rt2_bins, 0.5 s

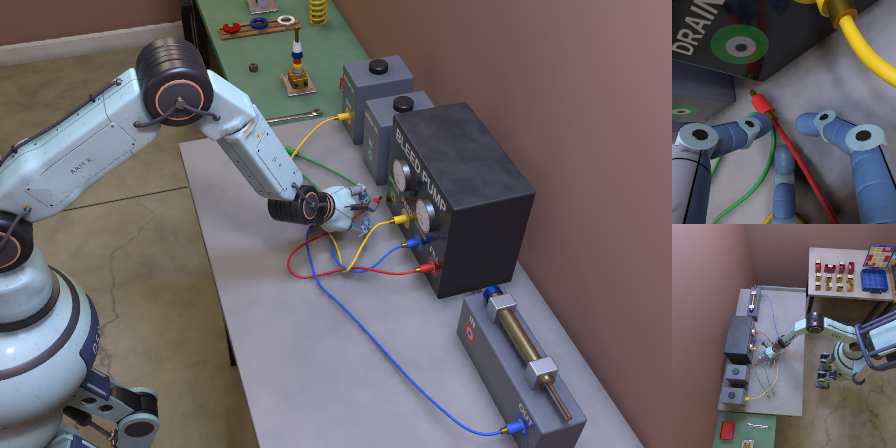R 614 200 872, 61 48 -63, -48 -40 -78, 24, tips 0 -20 146, 17 10 146, -17 11 146. Base. Camera 363 -894 1931, 13 70 -70, 99 -17 1

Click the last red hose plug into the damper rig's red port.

0 135 137 126 128 128 128 212 128 128 128 128 128 128 128 128 128 128 128 128
